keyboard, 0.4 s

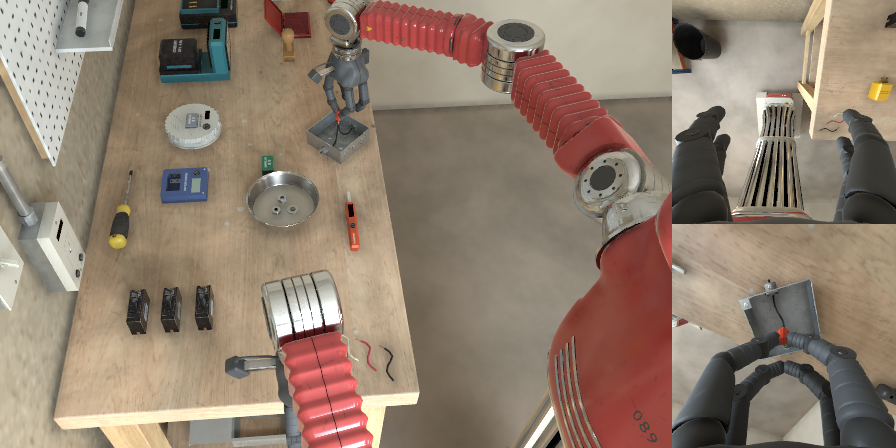R 31 964 1088, 0 100 0, -57 0 82, 4, tips 19 -10 145, 18 10 144, -18 5 143, -18 -5 143. L -29 806 340, 0 100 0, -8 0 100, 126, tips 18 74 147, 18 -74 147, -18 -74 147, -18 74 147. Camera 1055, 1 78 62, 100 -1 0

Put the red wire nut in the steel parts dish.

R> r6 x4
